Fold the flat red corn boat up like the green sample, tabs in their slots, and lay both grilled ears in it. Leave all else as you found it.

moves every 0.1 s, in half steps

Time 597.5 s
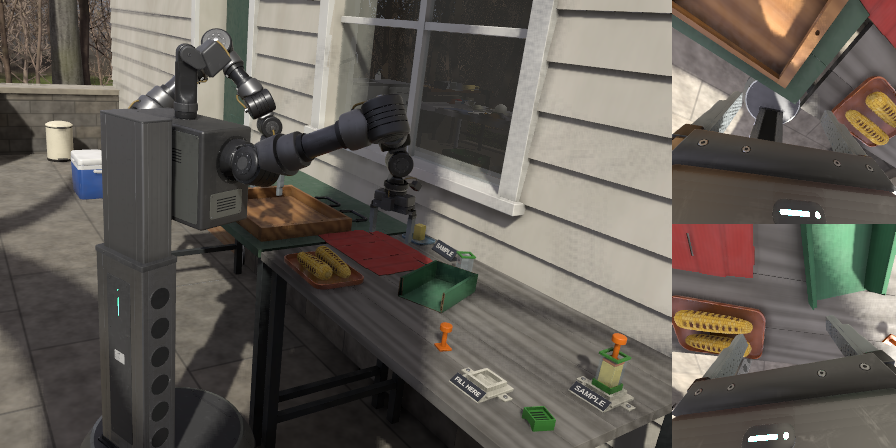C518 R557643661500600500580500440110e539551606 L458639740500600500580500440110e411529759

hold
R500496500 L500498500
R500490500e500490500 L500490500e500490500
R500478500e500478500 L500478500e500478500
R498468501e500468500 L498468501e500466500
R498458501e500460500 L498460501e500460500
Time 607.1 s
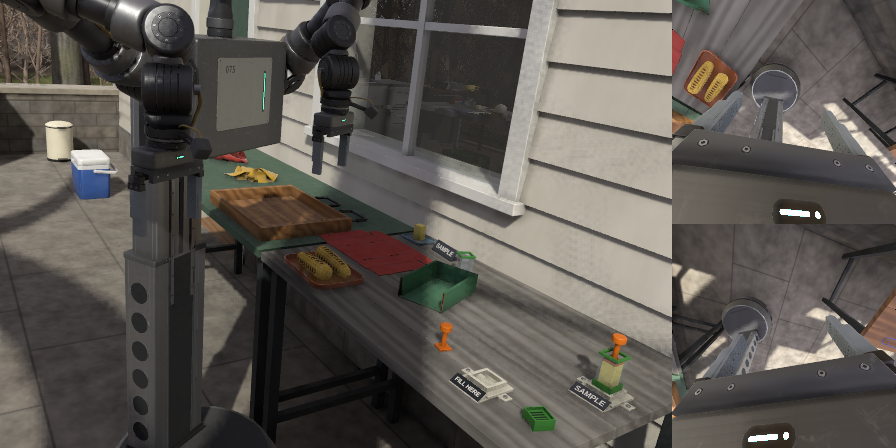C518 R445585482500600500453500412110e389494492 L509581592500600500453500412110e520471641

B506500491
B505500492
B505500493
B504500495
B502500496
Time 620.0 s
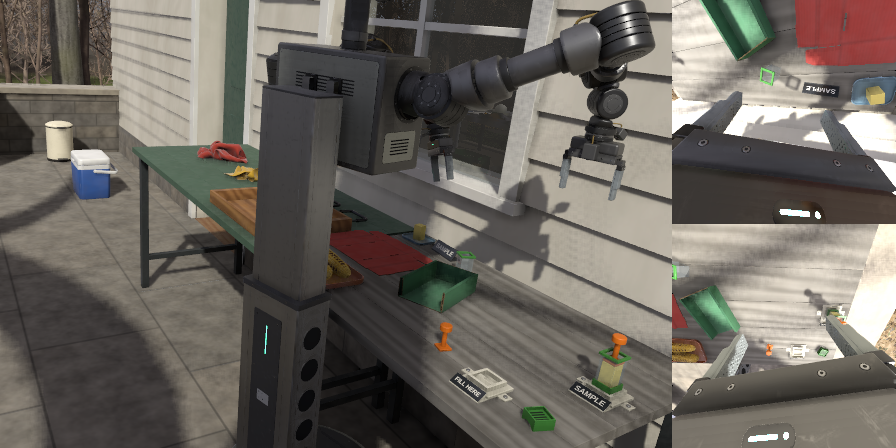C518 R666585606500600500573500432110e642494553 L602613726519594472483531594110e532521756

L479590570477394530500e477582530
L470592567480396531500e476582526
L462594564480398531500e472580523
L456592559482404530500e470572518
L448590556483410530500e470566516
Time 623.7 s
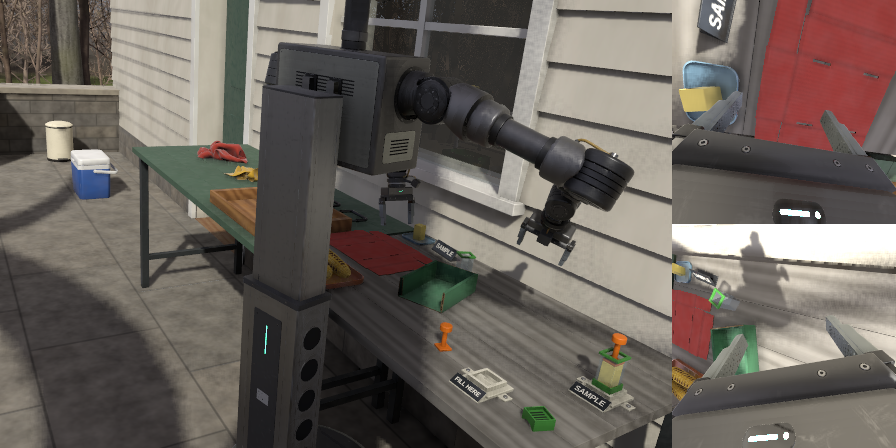C518 R655638638509581558584525452110e640562538 L574664757511596474415496448110e516561765

R424566621524498491500e469642548
R414554624522498492500e465634560
R406542630519498493500e461628572
R396530633517498494500e457622585
R391516629515498494500e454608592
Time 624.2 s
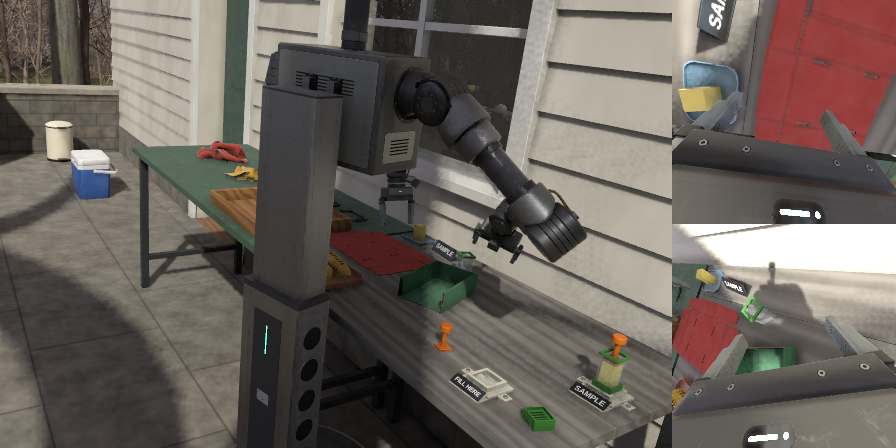C518 R632649671513569571587527458110e631595554 L574664757511596474415496448110e516561765

R383510619509496496500e451596596
R378502606504494494500e446586600
R375496592499494492500e443574598
R371490579495492491500e442564597
R374482567491490493500e442552595
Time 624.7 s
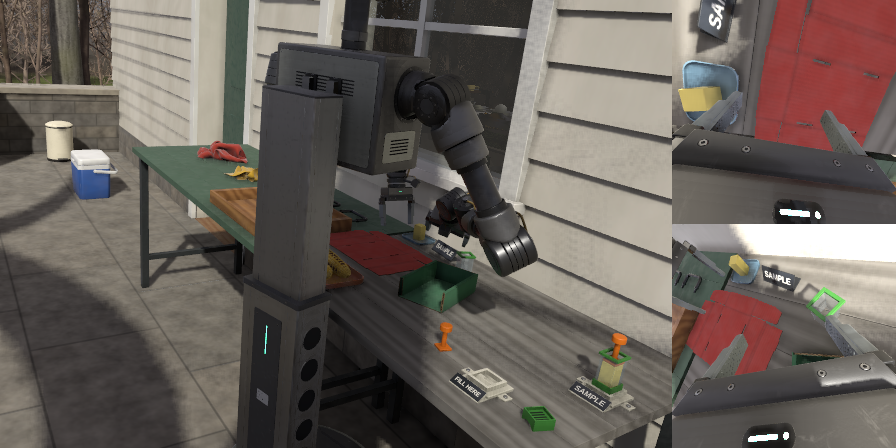C518 R601649695513568572590522463110e617616579 L574664757511596474415496448110e516561765

R379478554492488495500e444542590
R387474545492486497500
R396472535492486497500
R406470527492488497500e454518571
R417474518492488497500e454514558
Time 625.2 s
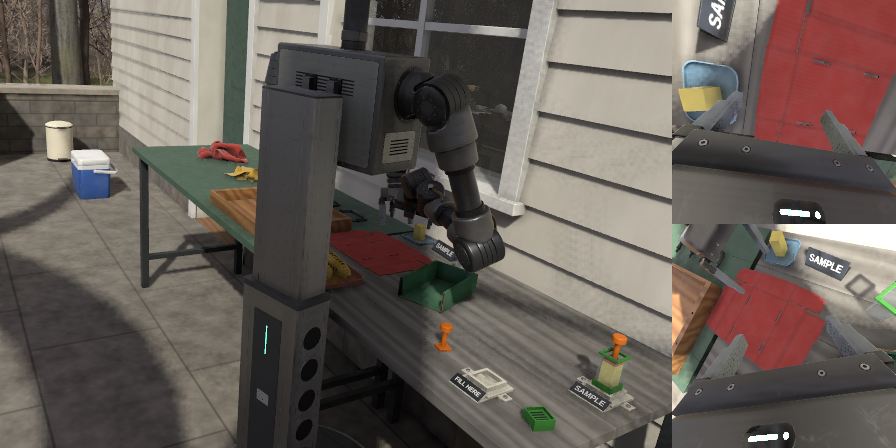C518 R577643705509573568594516471110e605624600 L574664757511596474415496448110e516561765

R428478514493488498500e460512547
R444480510493490498500e474506540
R462486506496494500500e479504529
R475490503498496501500
R487496501
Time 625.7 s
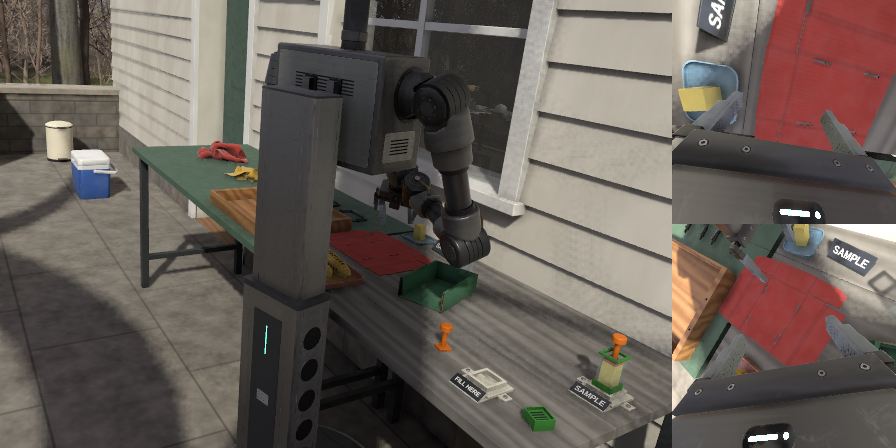C518 R564638707504576565596514477110e599625609 L574664757511596474415496448110e516561765

R494498500500498500500
hold
R499500498
hold
hold
hold
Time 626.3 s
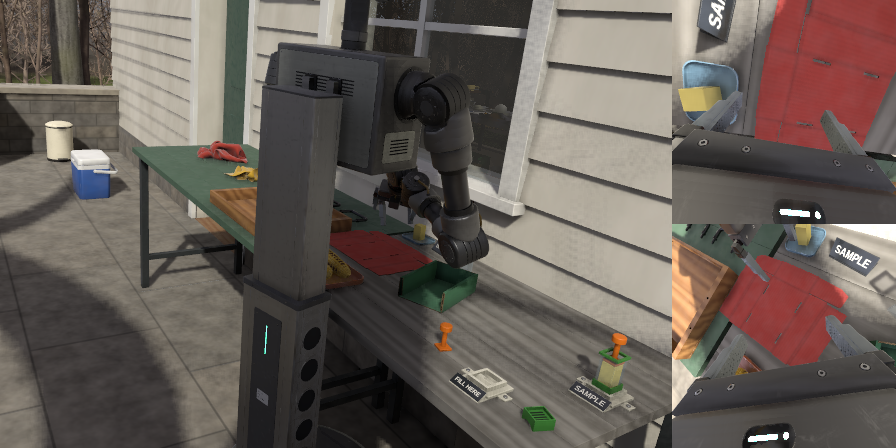C518 R563638707504576565597514478110e598626609 L574664757511596474415496448110e516561765

Re490504497
Re484506497
R500500500500500500460
R490518512497500499460 L502510495505500502500
R478544526492500497460 L506524487511500507500
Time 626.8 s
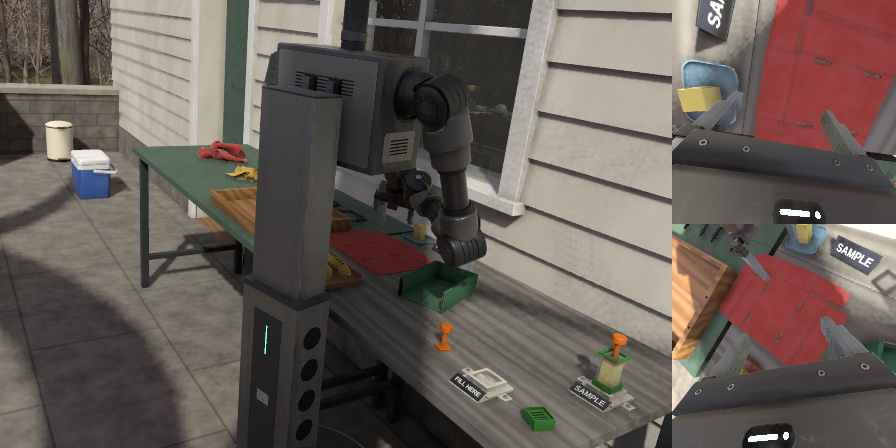C518 R562640708504576564597513478090e597626610 L574665756510597476415496448110e516562765

R471564537490500495460 L508534482514500510500
R468570540488498496473e497486559 L511536483514500510500
R467568538488498496500 L509536484516500509500
R465566537488498496500 L508534482516500509500
R465566537488500496500 L506534483517500511500
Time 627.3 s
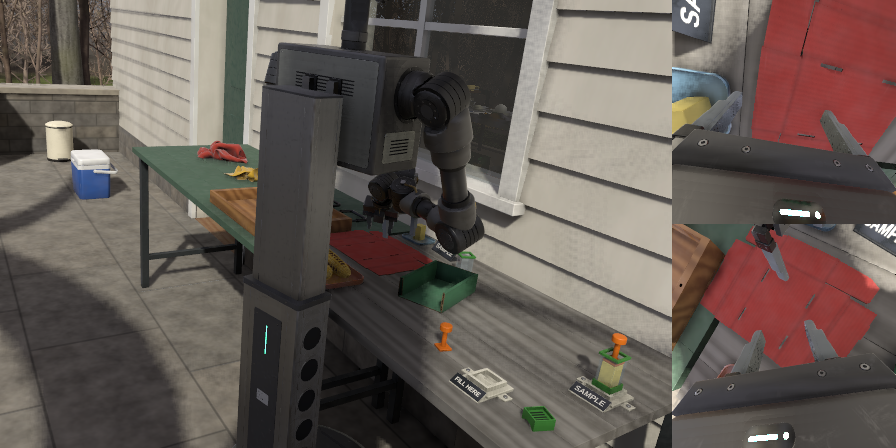C518 R554658719507582556597507477056e597622625 L576674752502599489415496447110e525566757

R467566536488500496500 L508534482517500511500
R467566536488500496500 L510530486514500508500
R469568537488498496500 L505526490508500505500
R468564535490498497500 L500516496505500502500
R472560532490498497500 L499512496
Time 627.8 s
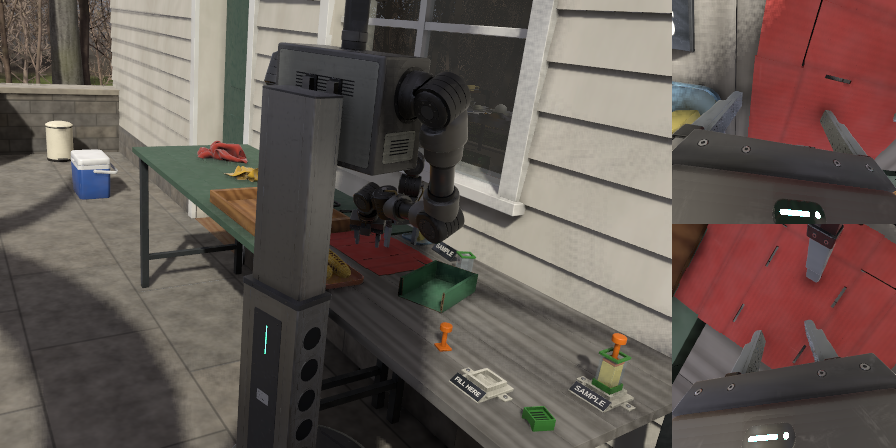C518 R546675728510587548597501478056e586620637 L577680749497600498415496447110e532571749

R481548522 L497510499
R492534512497500499500e488488524 L497510499
R499524503e502490516 L499510498
R501520502e503492514 L501508497
R500516500e500496506 L497506497
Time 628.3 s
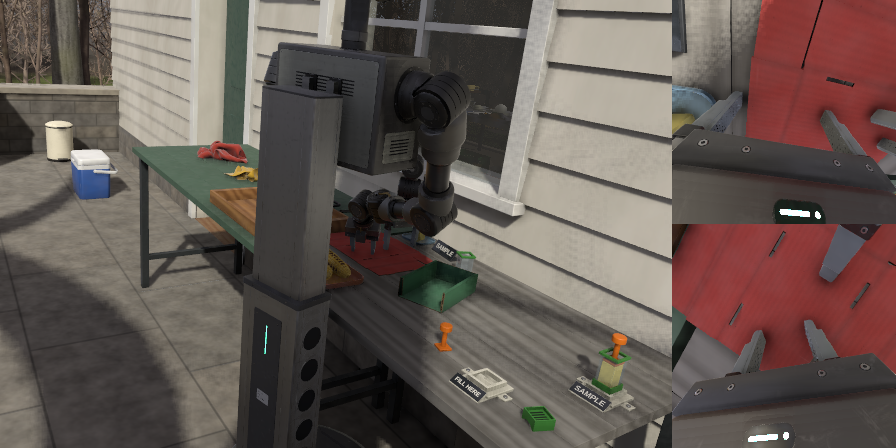C518 R544681730511588546597500478056e582617643 L577683749497600498415496447110e533573748

L492504497
L489504498
L488502496
L485502495
L486502492
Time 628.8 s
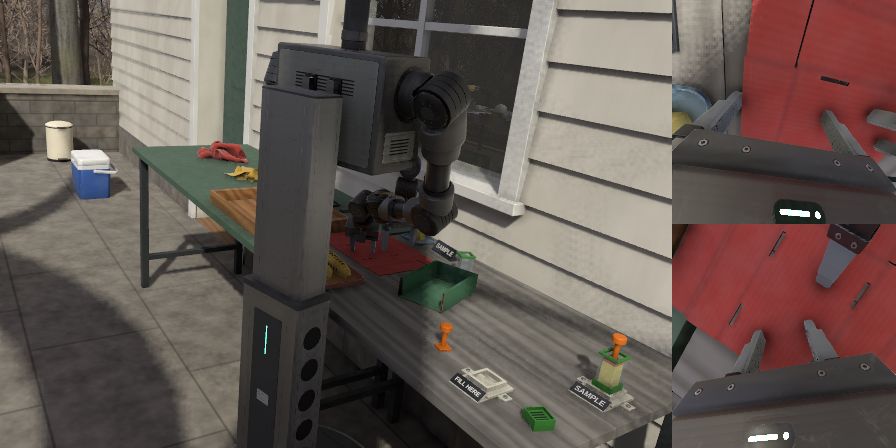C518 R544681730511588546597500478056e583617644 L575683748498600499415498447110e530573750

L486502492
R503516501
hold
hold
L489500493
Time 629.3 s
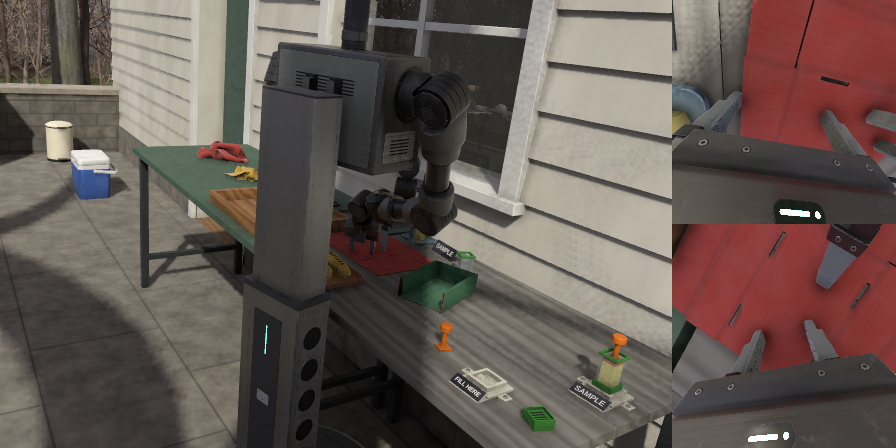C518 R544681730510588546597500478056e582617644 L575683747498600499415498447110e530573751

L487496494
L486492492
L486488492
L486486492
L486484492e501482508
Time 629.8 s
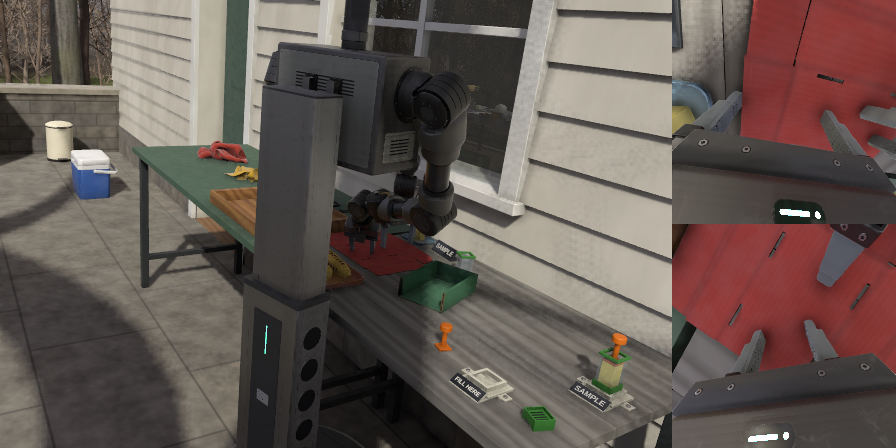C518 R543681730510588546597500478056e582617644 L574679747498600499416498447110e528571753

L484482491
L481480490
L481482488
L478484487
L478486487
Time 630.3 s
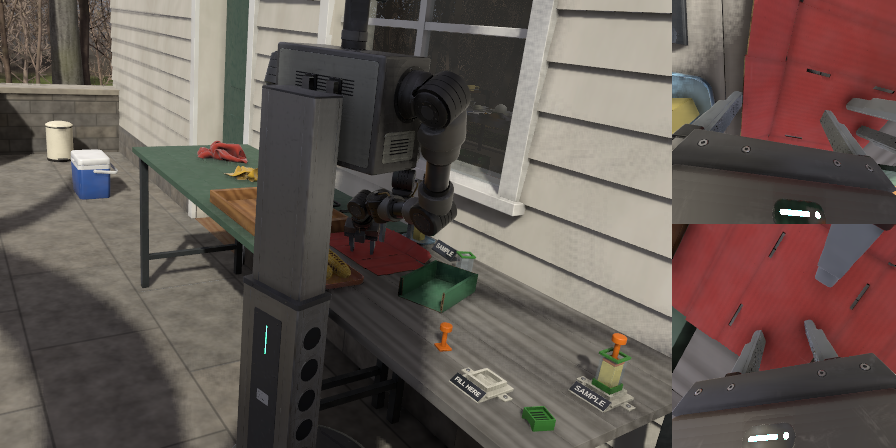C518 R543681730510588546597500478056e582617644 L572674746499600500416499446110e527566756

L478490487
L478492487
L481496488
L495506498
L509514507
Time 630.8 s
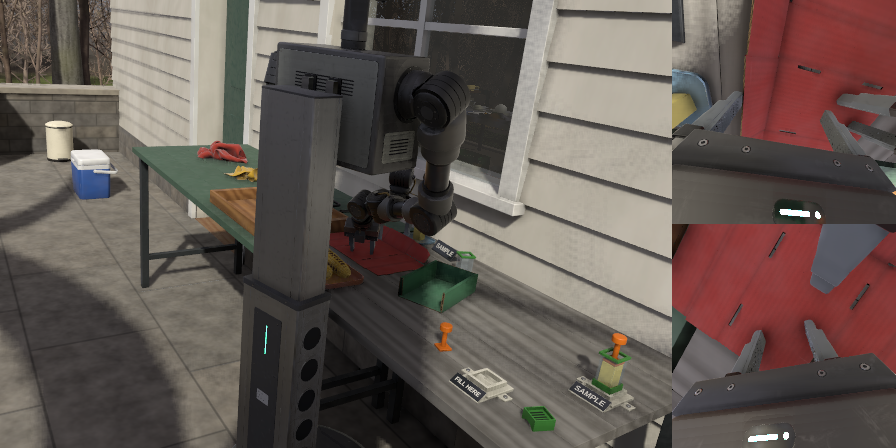C518 R543681730510588546597500478056e582617644 L570672745499600499416499447110e524564759

L523520515
L526520518493500505500
L524522519485500506500
L515522516475502507500
L504520511469502508500
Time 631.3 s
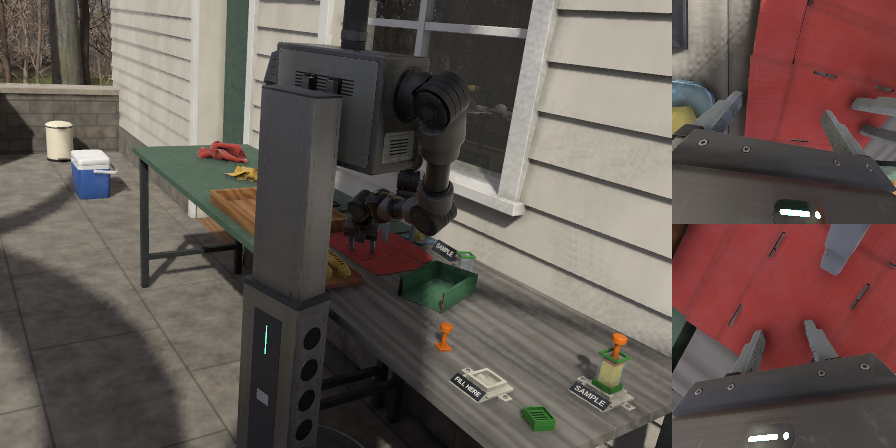C518 R543681730510588546597500478056e582617644 L575677748494599487415488448110e531569752

L497514510468502506460
L491506516475502501460
L482502526484502497460
L475500531490500495460
L473502530493498494460
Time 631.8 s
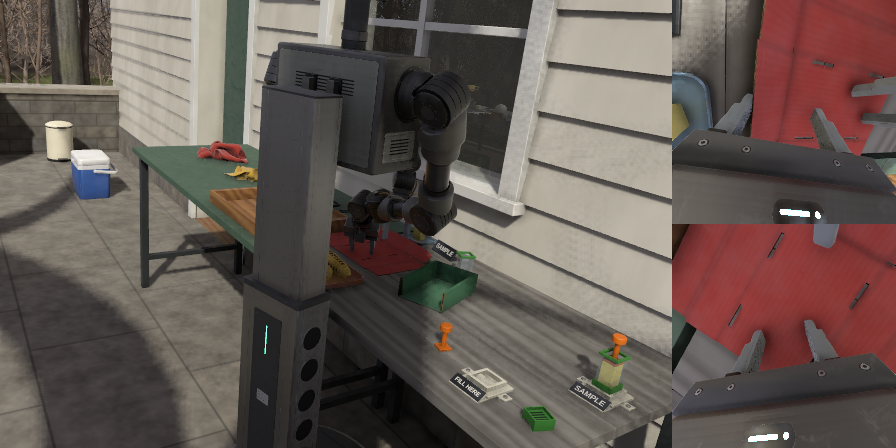C518 R543681730510588546598500478056e582617644 L573677752494595471414480452080e532572749

L474512523500496489460
L480520514508494482460
L488522509512492476460
L490520508512492476464
L493514505509494484500
